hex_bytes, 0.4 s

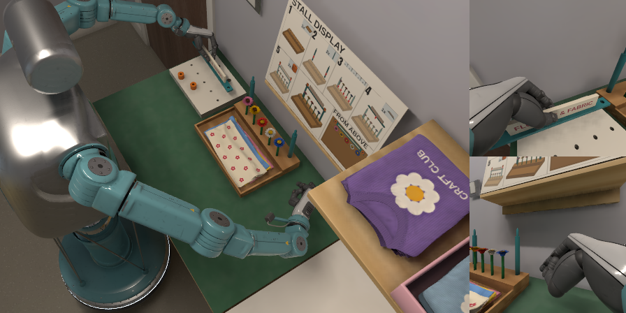R 221 1289 658, -14 56 82, 76 -48 45, 0, tips 21 44 80, 18 47 124, 6 44 75. L -70 1297 1194, 30 82 -48, -85 0 -53, 3, tips 15 -36 125, 22 -54 126, 4 -55 125. Base. Camera 1399, 1 86 51, 100 -2 0

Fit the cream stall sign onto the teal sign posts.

800800800800800800FFF800800800800800800800800800A72806643800800800FFF800800800800800800800800800800800800
